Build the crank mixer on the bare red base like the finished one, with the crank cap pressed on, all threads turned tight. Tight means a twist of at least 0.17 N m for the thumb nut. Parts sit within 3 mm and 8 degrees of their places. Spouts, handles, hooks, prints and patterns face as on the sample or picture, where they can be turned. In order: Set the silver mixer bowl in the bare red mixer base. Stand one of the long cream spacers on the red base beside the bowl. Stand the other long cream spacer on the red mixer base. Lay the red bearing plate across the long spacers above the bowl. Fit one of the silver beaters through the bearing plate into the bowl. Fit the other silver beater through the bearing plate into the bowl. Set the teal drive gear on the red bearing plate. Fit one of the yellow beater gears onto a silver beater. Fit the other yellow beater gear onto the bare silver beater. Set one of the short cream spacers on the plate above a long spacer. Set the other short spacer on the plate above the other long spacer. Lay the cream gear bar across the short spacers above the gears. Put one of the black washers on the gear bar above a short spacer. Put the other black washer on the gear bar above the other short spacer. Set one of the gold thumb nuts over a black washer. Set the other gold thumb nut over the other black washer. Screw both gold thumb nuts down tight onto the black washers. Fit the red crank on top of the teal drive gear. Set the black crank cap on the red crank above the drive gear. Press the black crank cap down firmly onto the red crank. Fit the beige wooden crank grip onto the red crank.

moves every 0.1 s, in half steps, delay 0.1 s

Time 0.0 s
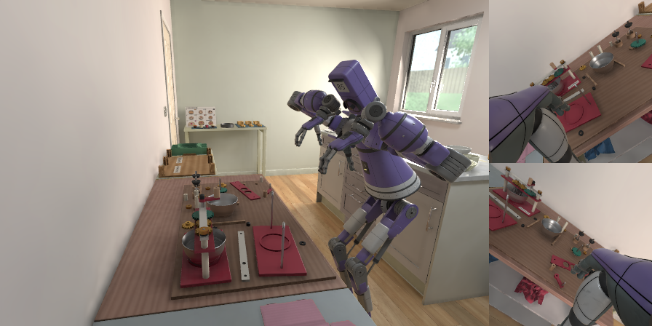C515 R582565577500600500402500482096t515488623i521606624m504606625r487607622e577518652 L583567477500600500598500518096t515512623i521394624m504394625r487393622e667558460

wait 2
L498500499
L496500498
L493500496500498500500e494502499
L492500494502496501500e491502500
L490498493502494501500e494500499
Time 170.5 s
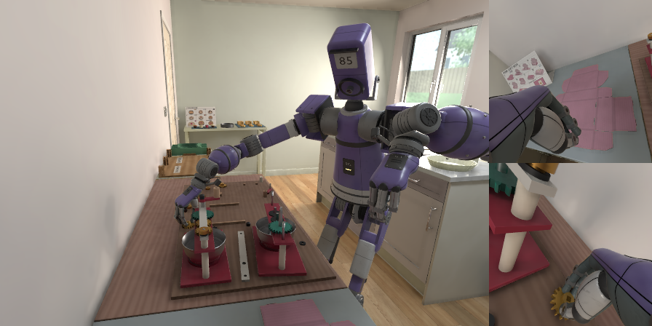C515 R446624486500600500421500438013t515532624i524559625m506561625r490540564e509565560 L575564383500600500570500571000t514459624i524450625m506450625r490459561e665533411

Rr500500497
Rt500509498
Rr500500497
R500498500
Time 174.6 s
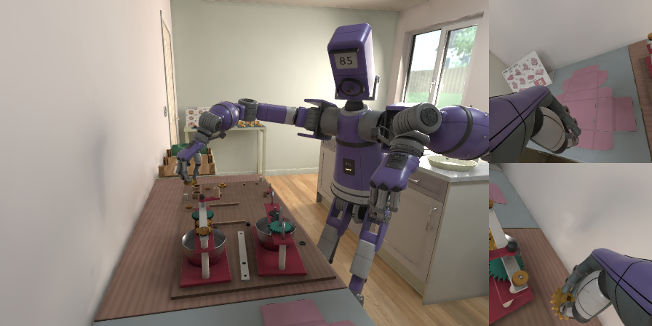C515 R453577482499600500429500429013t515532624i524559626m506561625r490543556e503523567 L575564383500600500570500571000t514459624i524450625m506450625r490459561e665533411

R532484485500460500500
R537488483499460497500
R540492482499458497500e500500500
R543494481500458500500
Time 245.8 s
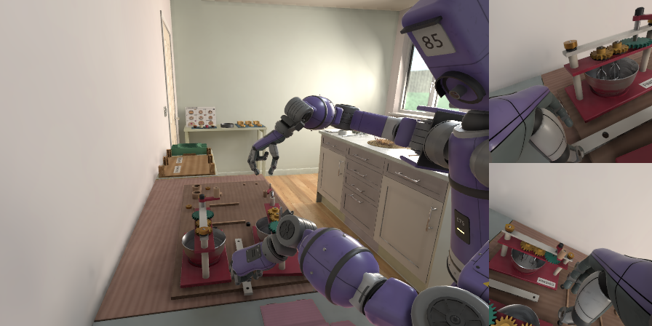C515 R517564462500600500400500509029t515525624i524569626m507569625r490540566e598525511 L503617399497593537600500507021t515478625i515428625m506456574r491460566e571575319

hold
L500504500500498500500
L504520497500494500500
L508536497500488500500
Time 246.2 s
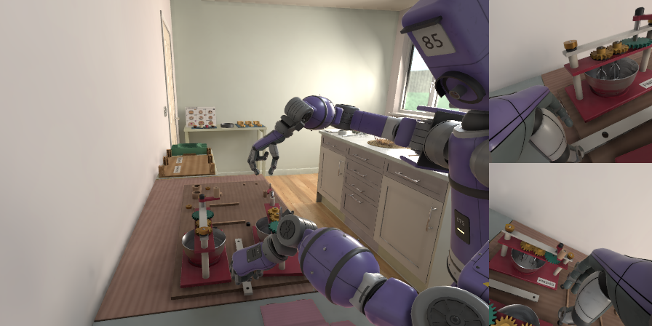C515 R517564462500600500400500509029t515525624i524569626m507569625r490540566e598525511 L503617399497593537600500508021t515478625i515428625m506456574r491460566e571575319

L508542497
L505536498502494501500
L501532498
L500526500500500500500e502504501
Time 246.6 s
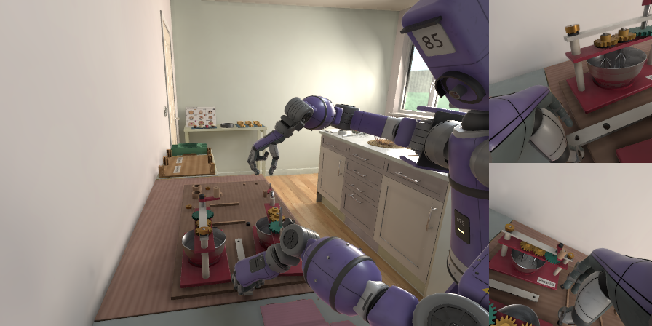C515 R517564462500600500400500509029t515525624i524569626m507569625r490540566e598525511 L504625398495592538599500514021t515478625i515428625m506456574r491460566e575580321

L500516500
hold
hold
Lt500497500i500502500
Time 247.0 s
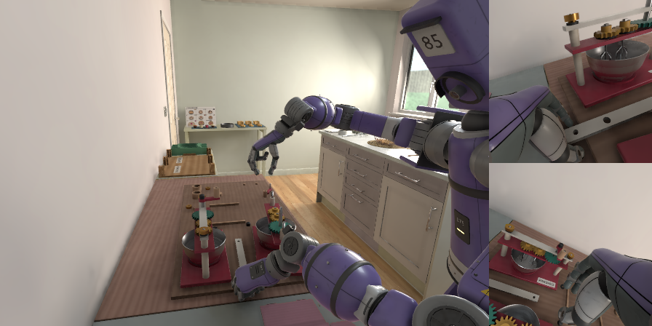C515 R517564462500600500400500509029t515525624i524569626m507569625r490540566e598525511 L504628398495593537599500513021t515478625i515428625m506456574r491460566e574580321

Lt500494500i500504500
Li500504500
Lt500495500i500505500
Lt500495500i500505500
Lt500495500i500505500
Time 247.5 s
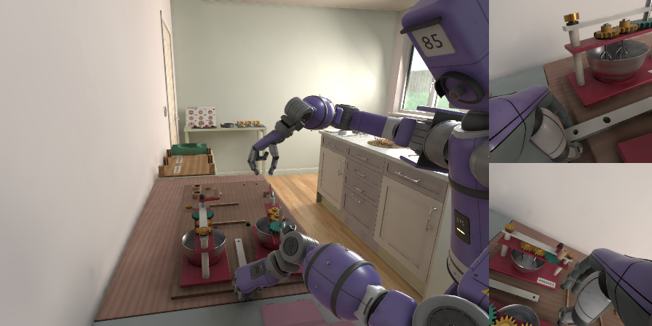C515 R517564462500600500400500509029t515525624i524569626m507569625r490540566e598525511 L504628398495593537599500513012t515472625i516434625m506456574r491460566e574580321

Lt500495500i500505500
Lt500494498i501507498m500500499r500500499
Lt501486495i502514495m500500497r500500497
Lt502480493i503519493
Lm500500497r500500497
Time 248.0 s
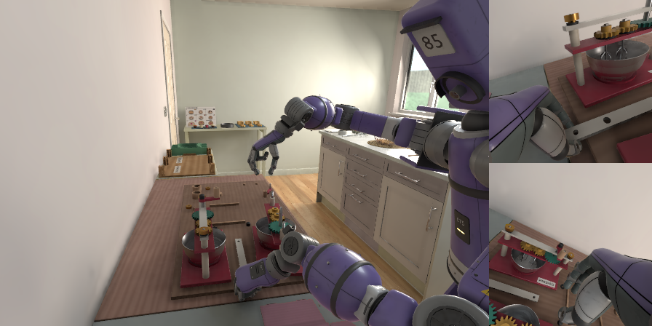C515 R517564462500600500400500509029t515525624i524569626m507569625r490540566e598525511 L504628398495593537599500513008t515469624i516437625m506456572r491460564e574580321

L500500500t502480493i503519493m500500497r500500497
Lm500500497
Lm500500497r500500497
hold
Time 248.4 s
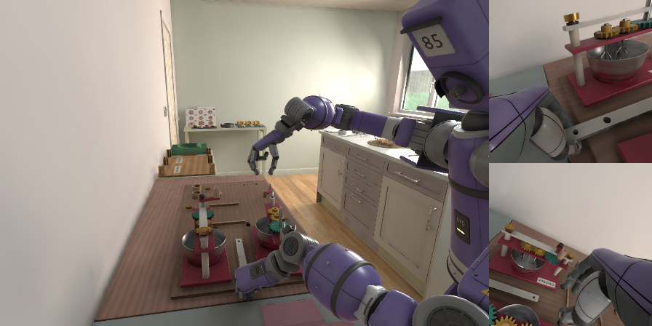C515 R517564462500600500400500509029t515525624i524569626m507569625r490540566e598525511 L504628398495593537599500513008t516469624i516437625m506456568r491460561e574580321

R499502497t500497500i500503500m500502500 Lm500500497r500500497
R496512480500498500500m500503500 L500492500
R492526458500496500500 L501484498m500500497r499499498
R487542436498494499500 L500480491
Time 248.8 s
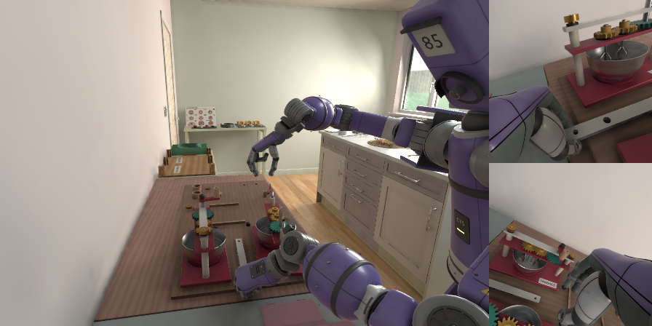C515 R517566458500600500400500508034t515522624i524571626m507572625r490540566e595526509 L504626398495593537599500513008t516469624i516437625m507456565r490459557e574580320

R483552421498492499500 L501482480
R482556413497492501500e449516459 L502488468m500499498r500499499
R483556412497492501500e449516455 L506496456
R482556411497490501500e448522452 L508498448
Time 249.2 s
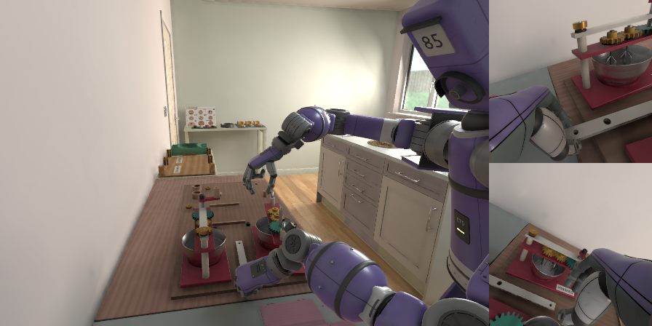C515 R513577441500600498400500502034t515522624i524572626m507572625r490540566e585529501 L505624392494593537599501513008t516469624i516437625m507455563r490458556e576577315

R482556413497490501500e450528448 L509502446
R482556413497492501500e451528445 L506500447
R482554413497492501500e456528440 L505498449
R482558413498492499500e458532437 L508502448
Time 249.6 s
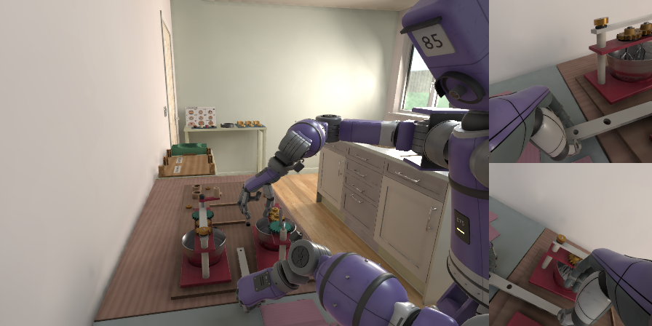C515 R510589423501600496400500496034t515522624i524572626m507572625r490540566e575535490 L507624381495593537599500513008t516469624i516437625m507455562r490458556e580576306

R483556412497492501500e461532434 L506498447
R483556412497492501500 L509500446
R483554416497492501500 L508500448
R484558423497492501500 L507500450
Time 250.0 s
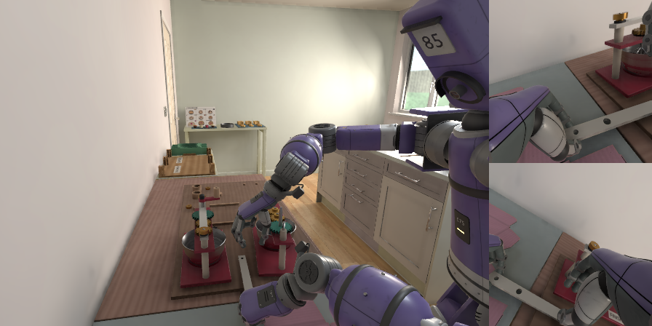C515 R506601405501600495401501490034t515522624i524572626m507572625r490540566e567542475 L508624370494593537599500514008t516469624i516437625m507455562r490458556e585572299

R489560437497492501500 L505500458
R493554461 L503500475
R497546483e497520479
R497528496
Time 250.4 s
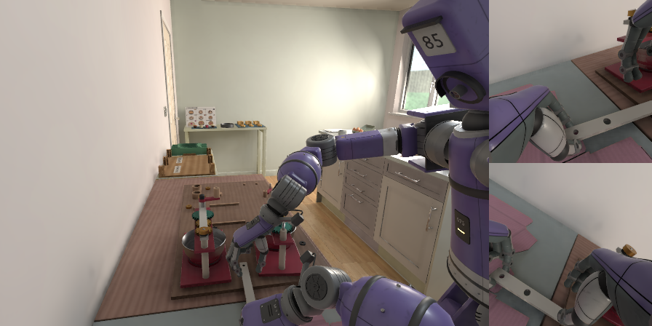C515 R505611396501600494401500486034t515522624i524572626m507572625r490540566e566548468 L509624365495593537599500513008t516469624i516437625m507455562r490458556e587570295

hold
hold
hold
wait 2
R503522499
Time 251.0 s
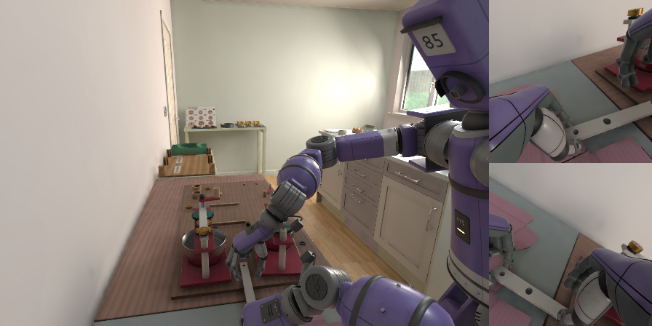C515 R504613395501600494401500486034t515522624i524572626m507572625r490540566e565549466 L509624365495593537599500513008t516469624i516437625m507455562r490458556e588570295

R504542497
R504550497
R500540500
R502534501
